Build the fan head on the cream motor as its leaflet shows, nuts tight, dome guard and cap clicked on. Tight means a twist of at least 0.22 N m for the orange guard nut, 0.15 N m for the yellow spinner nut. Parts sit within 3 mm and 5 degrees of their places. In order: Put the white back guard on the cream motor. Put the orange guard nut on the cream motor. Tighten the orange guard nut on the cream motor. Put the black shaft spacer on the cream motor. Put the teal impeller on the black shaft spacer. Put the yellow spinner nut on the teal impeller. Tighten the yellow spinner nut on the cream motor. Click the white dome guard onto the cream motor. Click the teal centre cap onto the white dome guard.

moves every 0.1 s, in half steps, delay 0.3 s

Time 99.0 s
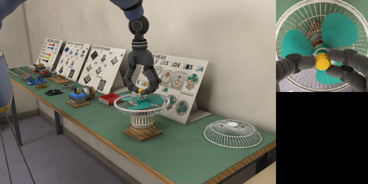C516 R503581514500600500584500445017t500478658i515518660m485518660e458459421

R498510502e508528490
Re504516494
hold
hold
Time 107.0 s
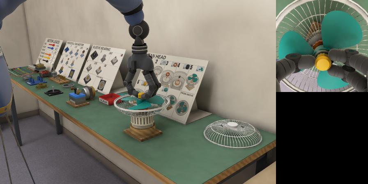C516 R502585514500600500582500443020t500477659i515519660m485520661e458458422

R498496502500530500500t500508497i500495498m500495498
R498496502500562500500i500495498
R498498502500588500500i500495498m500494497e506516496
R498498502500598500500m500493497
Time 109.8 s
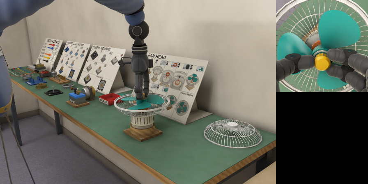C516 R502585514500600501523499597018t500478658i515517660m485518660e462474416

R496498502500600502500e504512500
R496498502500588502500t500504498i500497499m500496498e502500504
R496498502500558500500t500501500i500499500m500499500e498484506
R496498502500530500500t500499500i500501500m500501500e496480506
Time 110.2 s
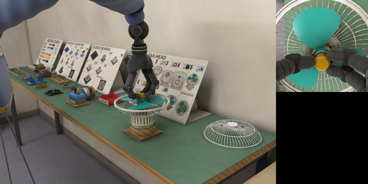C516 R502585514501600500575499566018t500478658i515518660m485518660e462476416

R498496502500512500500t500497500i500503500m500503500
Rt500496500i500504500m500504500
Rt500496500i500505500m500504500
Ri500505500m500504500
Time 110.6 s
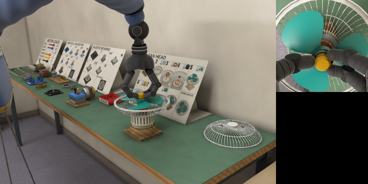C516 R502585514500600500597500524020t500477659i515518660m485520660e462473417

Rt500499500
R496496500500482500500t500501500
R498496500500444500500t500501500
R498498500500416500500e498494502
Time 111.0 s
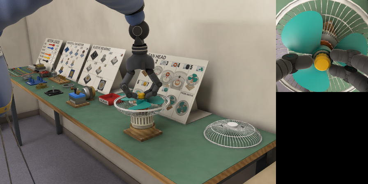C516 R502585514500600500597500523028t500473659i515523660m485524660e462473417

R498498500500404498500
R498496502500404498500
R498496500498404500500e500492502
R498496500498404500500
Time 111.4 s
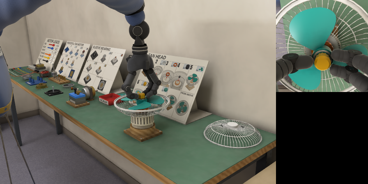C516 R502585514500600500578500562029t500473658i515525660m485525660e461472417

R498496502500404500500e498488504
R498496502500402500500
R498496502500402498500e498490504
R498498502500404498500
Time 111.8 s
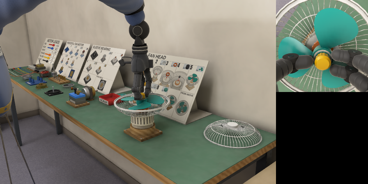C516 R503585513500600500519500598029t500473659i515525660m485525660e461470418

R498496502500404500500e500492506
R498496502500404500500
R500496502500404498500e498490504
R498498502500402498500
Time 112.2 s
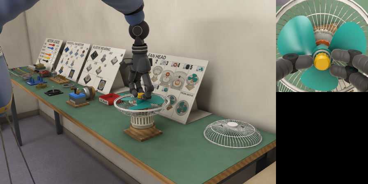C516 R503585514500600500450500586029t500473659i515525660m485525660e460467418

R498496502500402500500e498490504
R498496502500402500500
R498496502500402500500e498488506
R496498502500404498500
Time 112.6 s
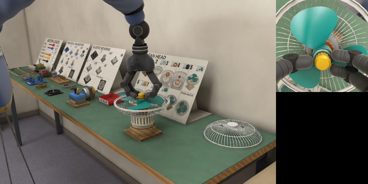C516 R503585514500600500409500541029t500473659i515525660m485525660e460465419

R496496502500404498500
R496496502500404500500e498488506
R498496502500404500500
R498496502500404498500
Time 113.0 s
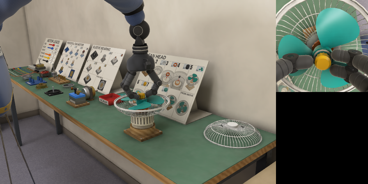C516 R503585514500600500404500471029t500473659i515525660m485525660e459462421

R496498502500402498500e498488506
R496496502500404500500
R496494502500404500500
R496496500500402498500e496488506
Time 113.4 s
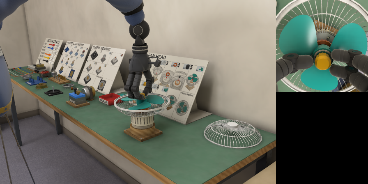C516 R503585514500600500454500411029t500473659i515525660m485525660e459459422

R496498500500402498500
R498496502500402500500
R498496500500404500500e498488510
R498496502500420500500t500505500i500495500m500495500e500496504
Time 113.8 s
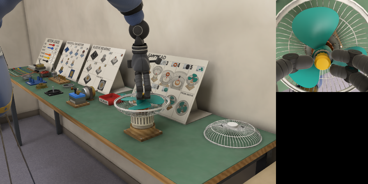C516 R502585514500600500523500403029t500473659i515525660m485525660e458455424

R496496502500444498500e504518490
R496498500500470500500i500495500m500495500e509530484
Rt500498500i500495500m500495500
Ri500495500m500495500
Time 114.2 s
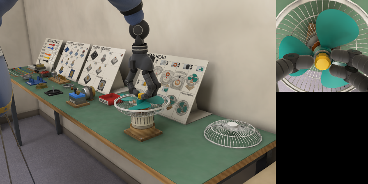C516 R502585514500600500576500435025t500476659i515523660m485523660e457452425

Ri500495500m500495500
R496498502500506498500t500501499i500499499m500499499e502516492
R496498502500516498500t500504498i500498498m500498498e509536486
R496498502500540500500t500507497i500496497m500496497
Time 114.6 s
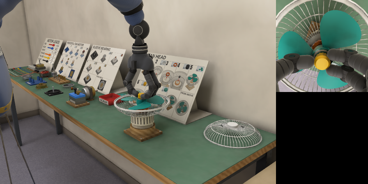C516 R502585514500600500581500441020t500475659i515518660m485518660e458455424

R498498502500572500500t500507497i500495497m500495497
R498496502500592500500t500507498i500494498m500494498
R498496504500598500500
R498496502500598500500e506520494
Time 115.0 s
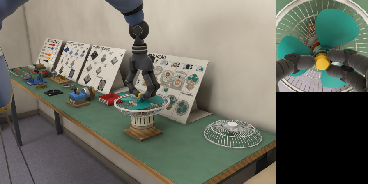C516 R503585514500600500572500431019t500477658i515518660m485518660e459460421

R498498502500600500500m500493497
R498498502500600500500e502514492
R498498502500598500500
R498498502500598500500
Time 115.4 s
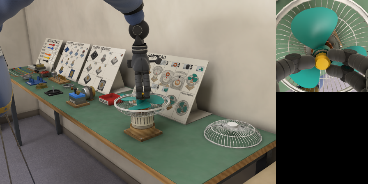C516 R503585514500600500502500400018t500477658i515518660m485518661e460463420

R498498502502600500500e501518488
R498498502502598500500
R498498502500600500500
R498498502500598500500e502514494
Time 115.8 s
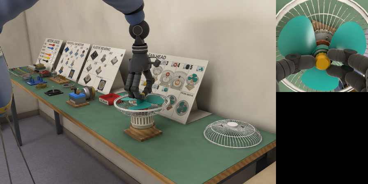C516 R503585514500600500435500424018t500477658i515518660m485518660e461466419

R498498502500594500500e498500496
R498498500500592500500e498498500
R498498500500594500500
R498498500500598500500
